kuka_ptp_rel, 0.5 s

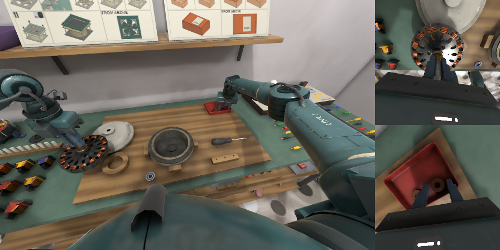R joints 82 26 -106 30 -85 58 -154, 683 -380 41, 29 -11 -95, -34 -94 1, 45. L joints 92 61 -89 105 -88 93 -147, 448 294 175, 0 0 -100, -21 -98 0, 14. Torso joints 386. Base. Camera 110 -17 517, 70 -16 -70, -22 -98 0

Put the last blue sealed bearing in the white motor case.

R: PTP_REL {A1 2.30, A2 2.25, A3 -0.61, A4 4.96, A5 -0.87, A6 1.27, A7 2.11}
R: GRIP(50.1)
L: PTP_REL {A1 0.02, A2 0.01, A3 0.01, A4 0.06, A5 0.00, A6 0.02, A7 0.05}
L: GRIP(0.1)
